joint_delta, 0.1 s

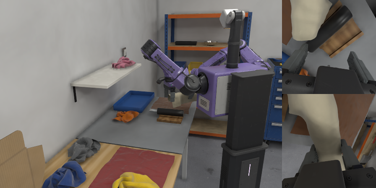R joints 120 9 59 109 -82 -71 33, 485 23 134, 50 1 -87, 87 0 50, 52. L joints 145 37 29 121 -41 -66 -21, 430 206 152, 0 0 -100, -100 -1 0, 94. Torso joints 735. Base. Camera -1055 866 732, 91 -28 -32, -30 -95 -3

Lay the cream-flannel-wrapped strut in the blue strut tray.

R504500501504501498504491 L501501499502499501501500 B500500486
